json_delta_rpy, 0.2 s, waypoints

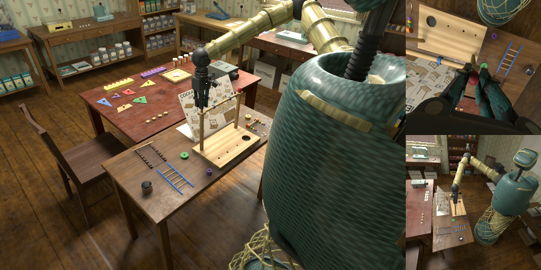R 683 -136 335, 1 0 -100, 0 100 0, 20. Base. Camera -87 604 977, 56 -55 -62, -70 -72 0

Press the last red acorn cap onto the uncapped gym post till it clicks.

{"arm": {"position": {"x": 0.4, "y": 0.5, "z": 1.0}, "rotation": {"roll": 0.0, "pitch": -0.1, "yaw": 0.1}, "grip": 0.00}}
